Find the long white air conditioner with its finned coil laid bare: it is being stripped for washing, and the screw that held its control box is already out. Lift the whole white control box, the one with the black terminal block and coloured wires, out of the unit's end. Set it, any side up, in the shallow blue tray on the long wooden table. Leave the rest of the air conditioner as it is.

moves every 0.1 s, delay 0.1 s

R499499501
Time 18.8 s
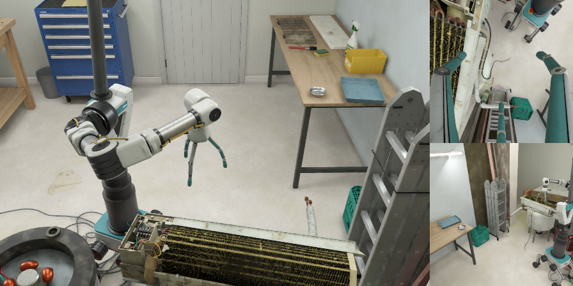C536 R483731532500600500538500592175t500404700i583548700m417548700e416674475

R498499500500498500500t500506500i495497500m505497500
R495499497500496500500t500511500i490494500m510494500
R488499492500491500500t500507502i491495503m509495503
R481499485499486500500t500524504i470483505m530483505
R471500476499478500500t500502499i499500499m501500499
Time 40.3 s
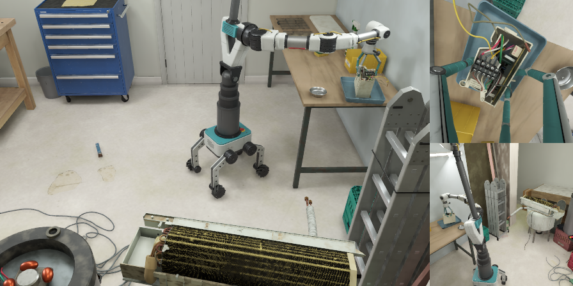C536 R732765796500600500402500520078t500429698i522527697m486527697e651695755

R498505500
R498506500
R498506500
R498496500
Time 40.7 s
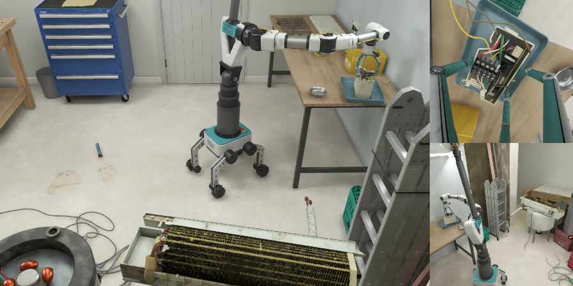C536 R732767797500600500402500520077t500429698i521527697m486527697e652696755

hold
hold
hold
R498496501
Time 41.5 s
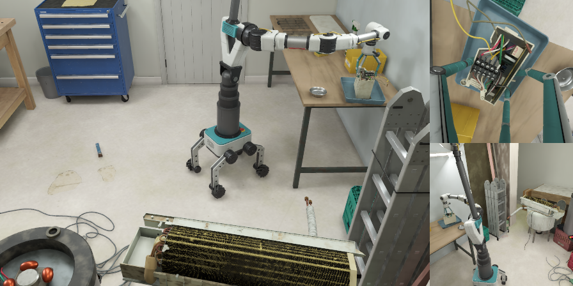C536 R732766796500600500402500520077t500429698i521527697m486527697e652696755

R498500500500500500500t500511501i498494500m503492499
Rt500499500i501500500m499500500
Rt500498500i502500500m499500500
Rt500499500i502500500m498500500
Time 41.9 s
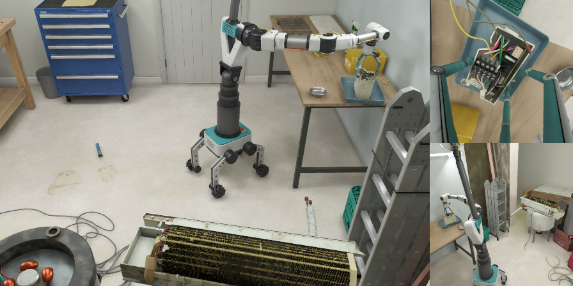C536 R732767796500600499402500520081t500426698i521529697m485528697e652696755

Rt500499500i503500500m498500500
Rt500496500i507501500m493501500
Rt500491501i522505502m479505501
Rt500488501i530506503m462505501
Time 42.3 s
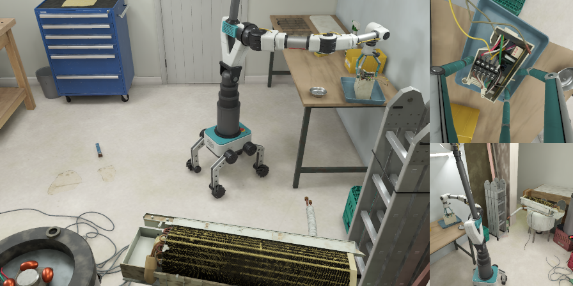C536 R732767796500600500402500520095t500421699i532530698m476530698e652696755

Rt500487501i531508502m451510499
Rt500487500i524507500m456512497
Rt500492500i519507500m463515495
Ri516507500m471515494
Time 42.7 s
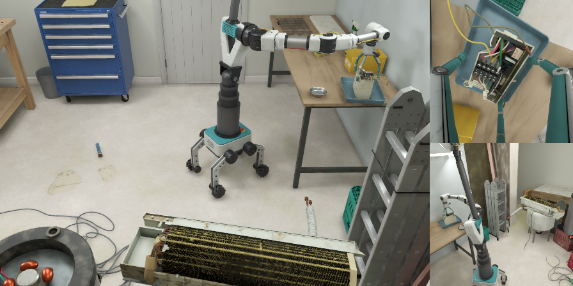C536 R732767796500600500402500520165t500404699i568540700m419543697e652696755

Ri511505500m481511495
Rm492506497
R498495501m501501501
R498490501m506499503
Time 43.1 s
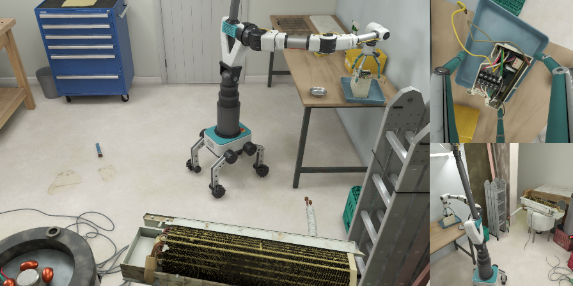C536 R732767796500600500402500520175t500403699i579545700m403552693e652696755

R498481501m509498503
R498471501m510497503
R498461500m509496503
R498452500m507497502
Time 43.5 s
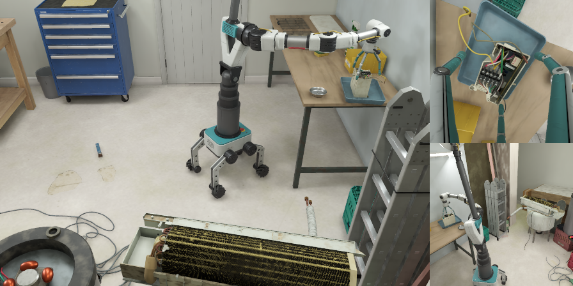C536 R732760796500600500402500520175t500403699i579545700m416548698e652693756

R498448500m505498501
R498447500t500501500m503499501
R497456501t500503500
R497465501t500504500
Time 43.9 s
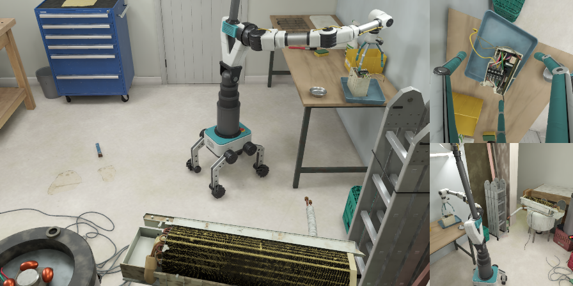C536 R732746796500600500402500520170t500404699i579545700m424543701e652688757

R497477501t500504500m497502499
hold
hold
hold
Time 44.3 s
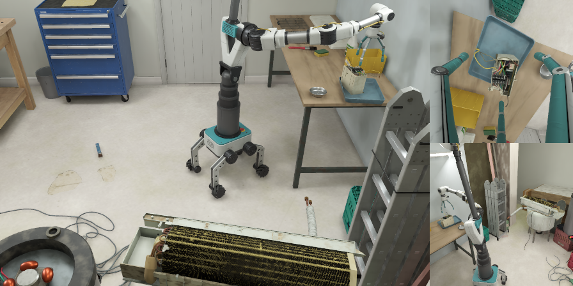C536 R732739796500600500402500520169t500409700i579545700m421545700e652685760

hold
hold
hold
hold
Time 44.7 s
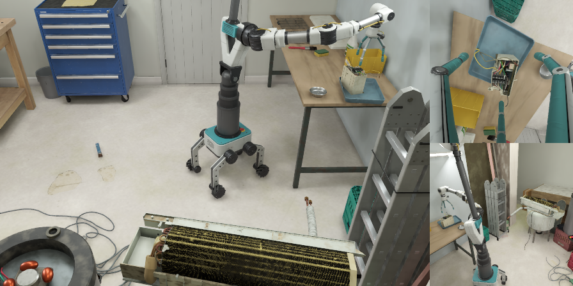C536 R732739796500600500402500520169t500409700i579545700m421545700e652685760

hold
hold
hold
hold
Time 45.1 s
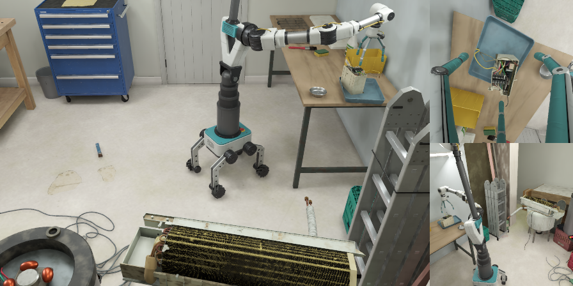C536 R732739796500600500402500520169t500409700i579545700m421545700e652685760

done
